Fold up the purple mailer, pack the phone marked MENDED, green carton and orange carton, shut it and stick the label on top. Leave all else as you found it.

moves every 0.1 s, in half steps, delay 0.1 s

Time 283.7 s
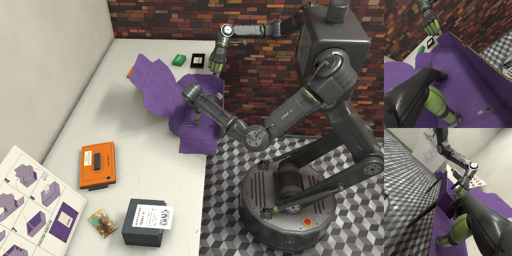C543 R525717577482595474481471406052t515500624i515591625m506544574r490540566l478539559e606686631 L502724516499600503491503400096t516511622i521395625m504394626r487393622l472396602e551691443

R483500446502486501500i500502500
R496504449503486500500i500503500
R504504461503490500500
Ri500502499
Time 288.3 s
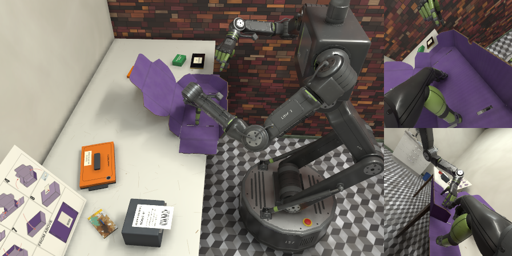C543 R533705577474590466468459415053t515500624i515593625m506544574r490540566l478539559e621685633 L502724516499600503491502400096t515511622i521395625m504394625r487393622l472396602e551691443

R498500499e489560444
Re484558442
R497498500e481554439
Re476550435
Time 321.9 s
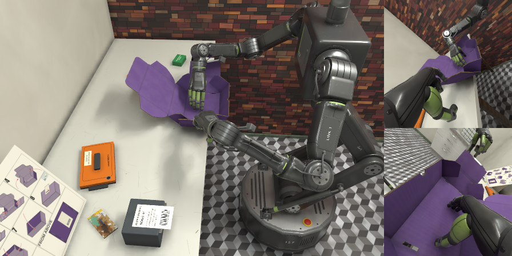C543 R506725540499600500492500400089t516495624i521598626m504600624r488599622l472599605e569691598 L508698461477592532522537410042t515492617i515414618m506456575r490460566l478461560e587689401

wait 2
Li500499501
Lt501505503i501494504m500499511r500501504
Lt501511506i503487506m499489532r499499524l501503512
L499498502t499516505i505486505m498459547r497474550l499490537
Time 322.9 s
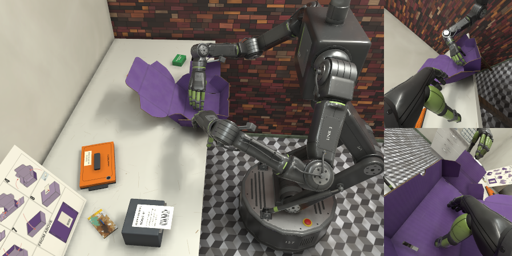C543 R506725540499600500492500400089t516495624i521598626m504600624r488599622l472599605e569691598 L508697460477592531522536410096t514511623i521396625m504404626r487408624l472415609e587688400

Lr500489498l501491496
Li500499500m500495500l500494497
hold
L493490505497504497500t500485502i500510501m500511500r500512500l500509504
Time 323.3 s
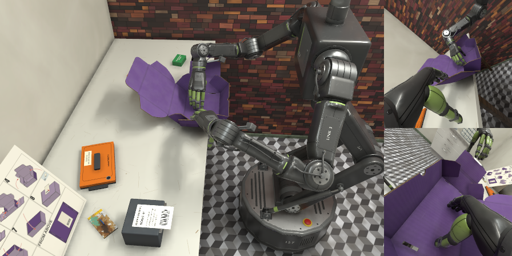C543 R506725540499600500492500400089t516495624i521598626m504600624r488599622l472599605e569691598 L508697460477592531522536410096t515512623i521395625m504394625r487394621l472399604e587688400

L481470507492512491500t500483501i500514501m500512500l500510505
L468452513487518484500i500514501m500511500r500512500l500510505e411468519
L461442522481524482500t499490500i500510500m500512500r500512500l500512502e386460540
L457440532478528479500t499487500i500510500m500512500r500512500l500511501
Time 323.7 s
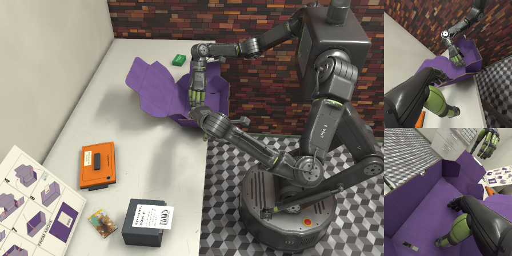C543 R506725540499600500491500400089t515495624i521598626m504600624r488599622l472599605e569691598 L505692461485595528517530406075t516496624i521408626m504405625r488406621l472408608e576684402

L457460561473528485500t500486500i500510500m500512500r500512500l500513500
L459490596468528494500t500489500i500510500m500512500r500512500l500504500
L451516608472524500500t500501500i500503500m500505500r500504500
L440530599480516502500t501492499i500505499m500503499r500505500l500501500
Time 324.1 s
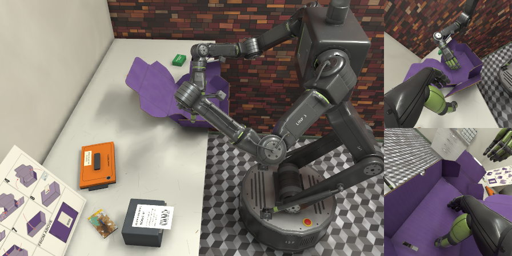C543 R506725540499600500492500400089t516495624i521598626m504600624r488599622l472599605e569691598 L496685473500600510499510400048t515483624i521420626m504419626r488421622l472422609e551674418

L431544583489508501500t500501500i500502500m500502500r500503500l500504500
L422552568496504502500t501489498i500507499m500504499r500504500l500505500
L431556554500500497500t499500500i500502500m500502500l500502500
L446556546501500493500l500501500
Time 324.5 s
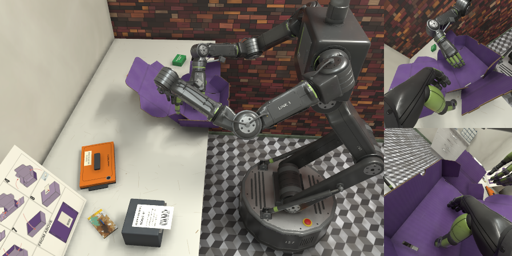C543 R506725540499600500492500400089t516495624i521598626m504600624r488599622l472599605e569691598 L479696492502600499490499400037t515477624i521426625m504424625r488426622l472425609e536667443

L476554532499500489500t500494499i500504499m500502500r500503500l500503500
L514546514499498486500t500499500i500504500m500504500
L531538503500498487500
L530526499t500502501i500499501m500500501
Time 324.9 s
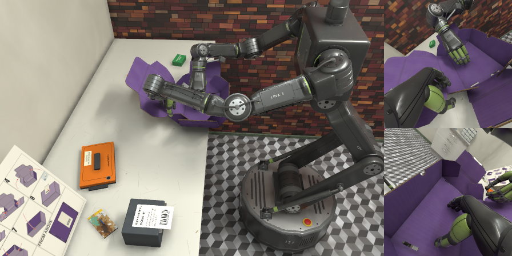C543 R506725540499600500492500400089t516495624i521598626m504600624r488599622l472599605e569691598 L476705498511599498490499400032t515474623i521430625m504426625r488429622l472427609e534665452

L520514501t501490498i500504499m500502499
Lt500500501i501500500m500502500
Lt500495499i500504499
Lt499506501i500498501
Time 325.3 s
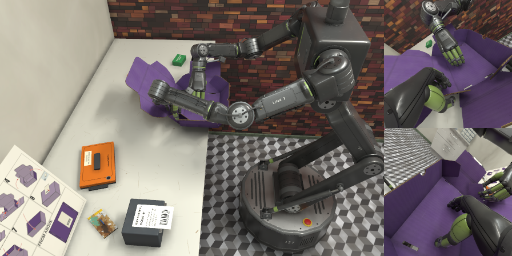C543 R506725540499600500492500400089t516495624i521598626m504600624r488599622l472599605e569691598 L481709498513599498490500400027t515472624i521432625m504429625r488429622l472428609e536670449

hold
Lt500504501
hold
L503498503
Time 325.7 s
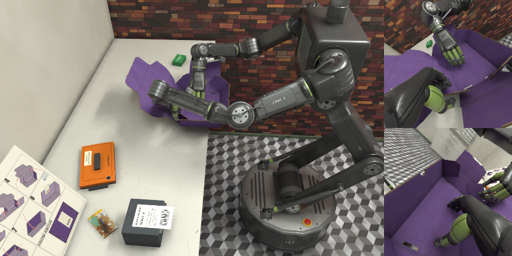C543 R506725540499600500492500400089t516495624i521598626m504600624r488599622l472599605e569691598 L480709498513599499491500400031t515476624i521430626m504430625r488429622l472428609e536670449

hold
L503498500
hold
hold
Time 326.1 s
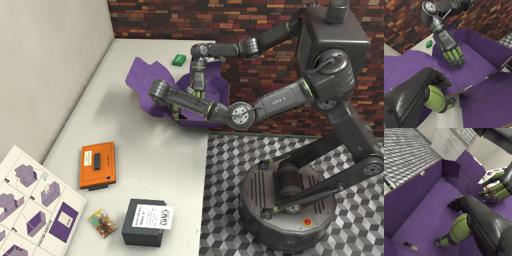C543 R506725540499600500492500400089t516495624i521598626m504600624r488599622l472599605e569691598 L481709498513599499491500400031t515476625i521430626m504430625r488429622l472428609e537671449

L502498507t500497500i500504500m500504500r500504500l500503500
L503498513t500493499i500504499m500501500r500506500l500506500
L503498515t500495500i500505500m500504500r500504500l500505500
L503496513t500493500i500505500m500510500r500505500l500505500
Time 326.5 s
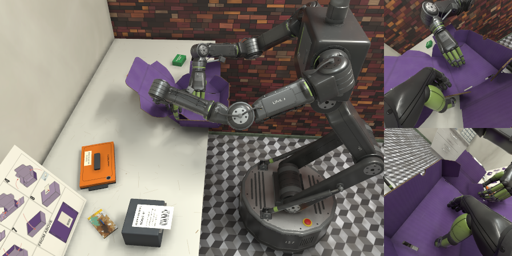C543 R506725540499600500492500400089t516495624i521598626m504600624r488599622l472599605e569691598 L481709499513599499491500400025t515472624i521434625m504432625r488434622l472432609e537671450

L503496513t500496500m500511500r500505500l500506500
L503498513t500496500i500506500m500505500r500505500l501506500
Lt500495500i500506500m500503500r500505500
Lt500498500i500501500r500506500l500505500
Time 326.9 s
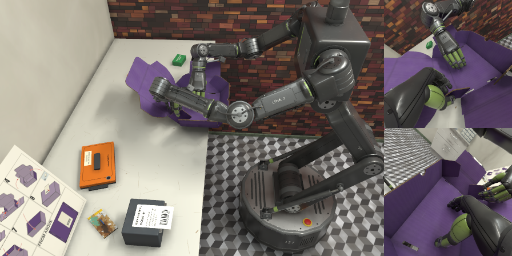C543 R506725540499600500492500400089t516495624i521598626m504600624r488599622l472599605e569691598 L482709501513599499491500400014t515468625i521438626m504441625r488439622l472438609e536671450

Lt500493497i500503498m500503499r500506500l500504500
Lt501485494i500506497m500504498r500504500
Lt503475489i499512495m500506497
Lt503477489i499511495m500506497
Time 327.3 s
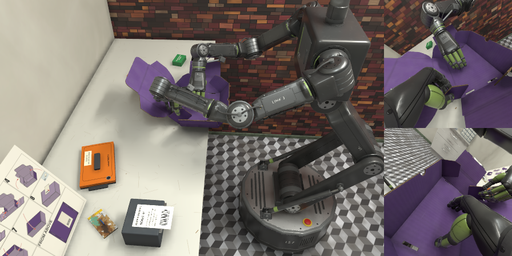C543 R506725540499600500492500400089t516495624i521598626m504600624r488599622l472599605e569691598 L482709502513599499491500400003t516461623i521443624m504444624r488445622l472443609e536671451

Lt502480491i499512495m500506498r500501500l500502500
Li500513495
Li500514495m501507498r500502500l500502500
Lt502481491i500515495m501508497r500503500l500502500
Lt502480491i499515494l500502500
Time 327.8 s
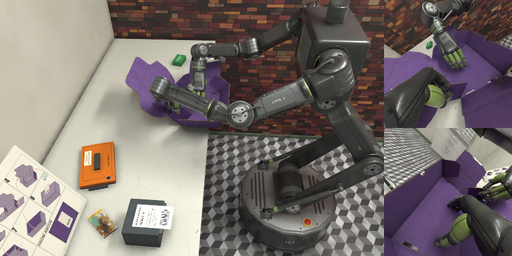C543 R506725540499600500492500400089t516495624i521598626m504600624r488599622l472599605e569691598 L482709502513599499491500400000t516457621i520444624m504445624r488446622l472445609e537671451

Lt502479490i499516493m501509496r501505498
L502500501498500499500
hold
hold
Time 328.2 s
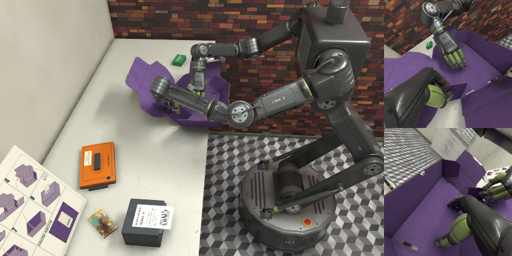C543 R506725540499600500492500400089t516495624i521598626m504600624r488599622l472599605e569691598 L482709502514599498490500400000t516457622i518445624m505446625r488448622l472447609e536671451

L507500498501498508500
L513498497503498518500
L519500495502500525500
L522500495504500529500
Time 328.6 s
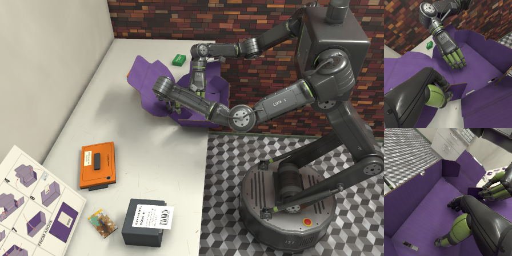C543 R506725540499600500492500400089t516495624i521598626m504600624r488599622l472599605e569691598 L483709502507600499491500400000t516457622i518445624m505446625r488448622l472447609e539674447

L524502497503498531500
L524504497503498531500
L524506497503500531500
L524508497503500531500
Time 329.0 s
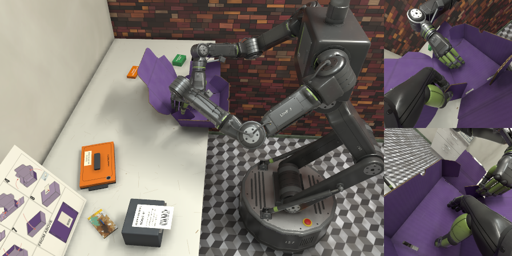C543 R506725540499600500492500400089t516495624i521598626m504600624r488599622l472599605e569691598 L488709501481598502491500400000t516457622i518445624m505446625r488448622l472447609e548684434

L523508498504498529500
L521510497504498529500
L521512497503500531500
L521514497501500530500
